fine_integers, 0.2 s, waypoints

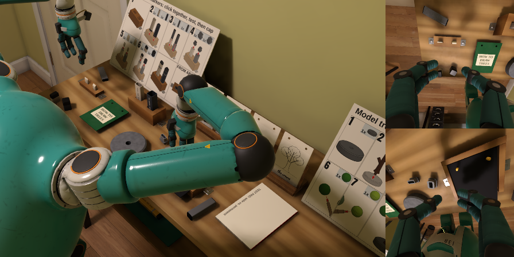R 394 -148 83, -8 20 -98, -29 -94 -17, 29, tips 0 -24 145, 12 23 147, -12 22 147. L 392 330 162, 1 -1 -100, 0 -100 1, 45, tips 0 32 145, 12 -30 146, -12 -30 146. Base. Camera -188 -809 980, 51 52 -68, 72 -69 1
39363,-14830,8298,-29206,4283,1545,2913,0,-2374,14527,1151,2256,14671,-1152,2242,14671,39184,33041,16199,31302,-1,209,4463,0,3156,14525,1151,-3017,14629,-1151,-3017,14629,0,0,0

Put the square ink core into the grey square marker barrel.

38405,-20019,7895,-29359,3629,1322,2955,0,-2403,14535,1151,2224,14707,-1152,2231,14676,39191,33083,16203,31316,0,199,4523,0,3187,14531,1152,-3053,14626,-1151,-3053,14626,-16,21,1
